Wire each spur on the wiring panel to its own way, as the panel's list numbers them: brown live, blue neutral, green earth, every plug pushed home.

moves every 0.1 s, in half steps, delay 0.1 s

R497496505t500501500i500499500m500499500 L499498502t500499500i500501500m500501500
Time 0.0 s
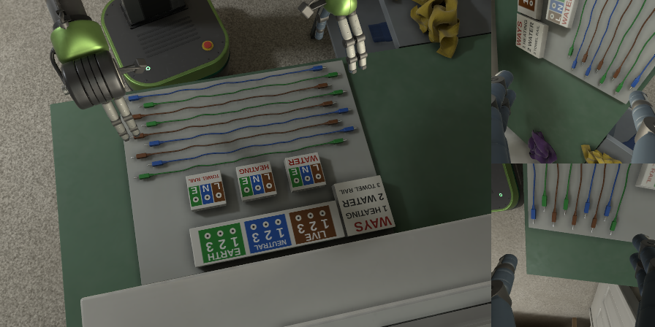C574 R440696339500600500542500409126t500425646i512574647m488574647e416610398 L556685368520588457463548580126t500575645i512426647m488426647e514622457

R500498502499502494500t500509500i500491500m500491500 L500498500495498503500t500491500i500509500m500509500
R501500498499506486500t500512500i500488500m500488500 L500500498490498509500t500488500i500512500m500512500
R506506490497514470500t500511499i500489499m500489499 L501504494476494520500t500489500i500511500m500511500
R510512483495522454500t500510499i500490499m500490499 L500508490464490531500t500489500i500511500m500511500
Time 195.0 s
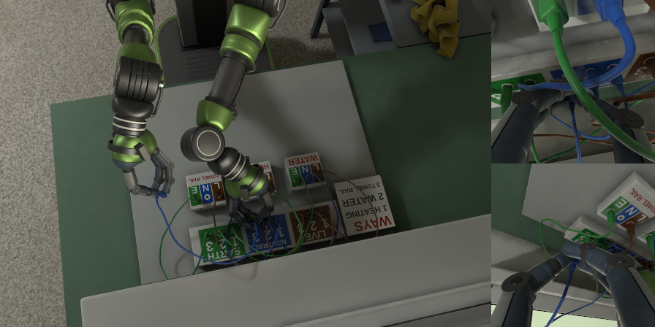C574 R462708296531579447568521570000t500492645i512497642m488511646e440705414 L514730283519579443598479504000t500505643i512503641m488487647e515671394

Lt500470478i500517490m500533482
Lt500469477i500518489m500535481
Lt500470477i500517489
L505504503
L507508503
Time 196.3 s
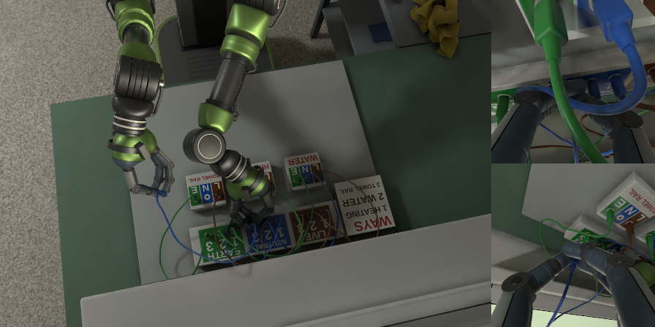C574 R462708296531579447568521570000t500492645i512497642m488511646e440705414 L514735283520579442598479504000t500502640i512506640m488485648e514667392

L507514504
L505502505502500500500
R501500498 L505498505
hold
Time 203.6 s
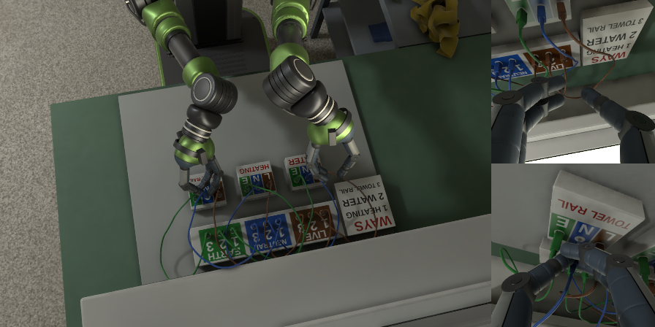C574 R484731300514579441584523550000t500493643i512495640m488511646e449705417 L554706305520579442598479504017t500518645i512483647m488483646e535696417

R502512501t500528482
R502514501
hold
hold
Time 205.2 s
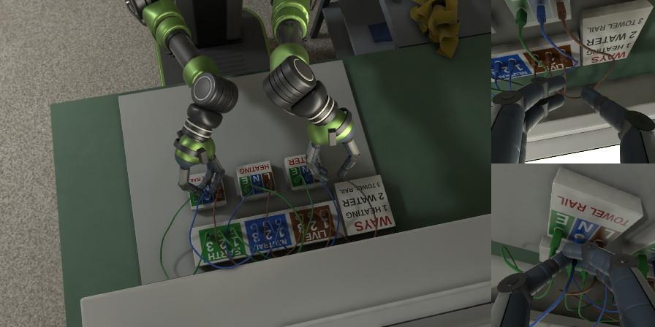C574 R484729300514579441584523550000t500490643i512498640m488514646e449705416 L554706305520579442598479504017t500518645i512483647m488483646e535696417

Rt500497502i500512505m500499501
Rt500500502i500506506m500498501
Rt500502501i500503504m500497501
Rt500504500i500498501m500496500
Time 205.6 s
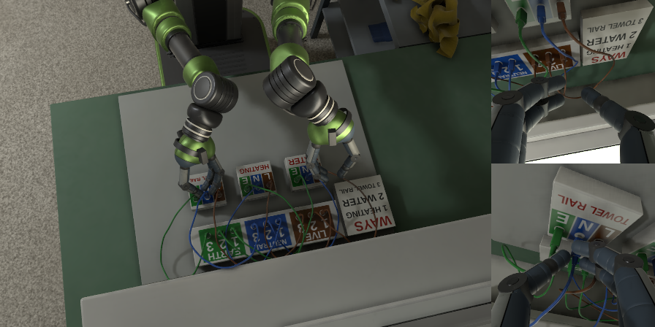C574 R484729300514579441584523550003t500489645i512507647m488513647e449705416 L554706305520579442598479504017t500518645i512483647m488483646e535696417

Rt500505500i500495500m500495500
Rt500505500i500495500m500495500
R499502502t500500501i500495500m500499500
R499508502t500505497i500497498m500496498
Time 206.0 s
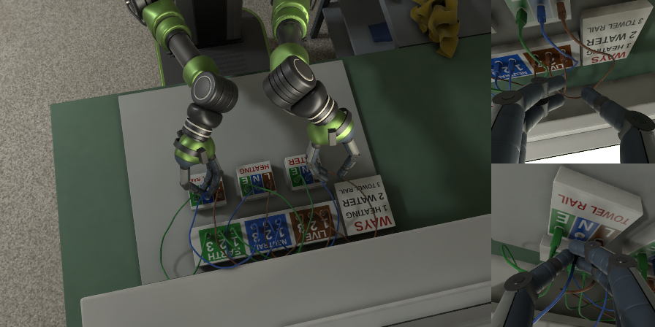C574 R484729300514579441584523550000t500492646i512503647m488510647e449705416 L554706305520579442598479504017t500518645i512483647m488483646e535696417

R499516502
R499522502t500508497i500496498m500494498
R499528502t500507498
R497534503
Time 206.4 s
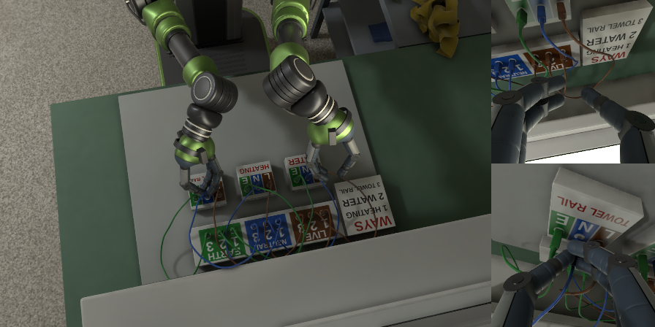C574 R484730300514579440584523550000t500493645i512502646m488509646e449705417 L554706305520579442598479504017t500518645i512483647m488483646e535696417

R497538503
R496536501
R497536503
R496534501
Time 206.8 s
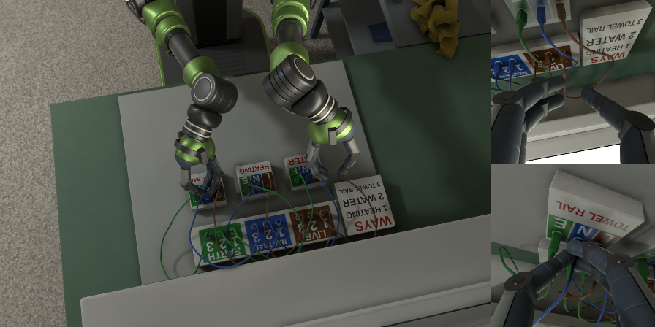C574 R484731300515578439584523550000t500493646i512502646m488509646e449705417 L554706306520579442598479504017t500518645i512483647m488483646e535696417

R496520501
R496504501
R496502501
hold
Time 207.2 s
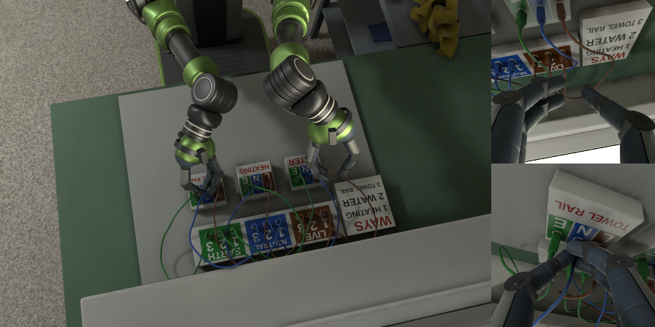C574 R484731300514579440584523550000t500493645i512501646m488509646e449705417 L554707305520579442598479504017t500518645i512483647m488483646e535696417

hold
hold
hold
hold
R499502502 L509496514
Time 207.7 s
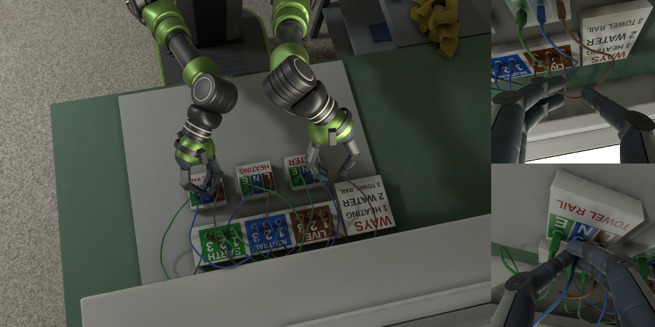C574 R484731300514579440584523550000t500494646i512502646m488510647e449705417 L554706305520579442598479504017t500518645i512483647m488483646e535696417

R500498502t500503498i500500499m500496499 L519494530
Rt500497499i500507500m500500499 L532490550
R502496501t500492500i500511500m500503500 L542488564
R501494504m500504500 L548486575
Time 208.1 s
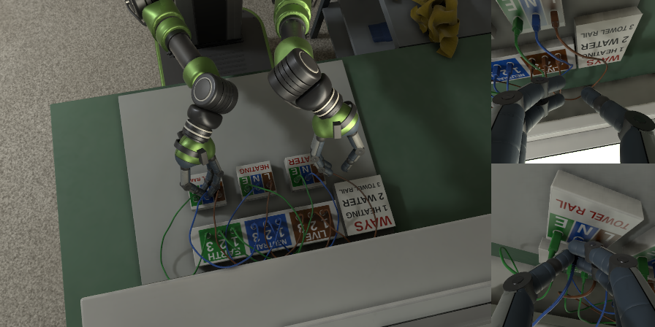C574 R484731300514579441584523550001t500490645i512507646m488511646e449705417 L558705311519579442598479503017t500518645i512483647m488483646e537699422

R500490508m500503500 L551486579
R498484511t500492501i500506501m500505500 L546486574
R497480513t500493500 L539488563
R497472515t500496500i500503500m500502500 L527490545
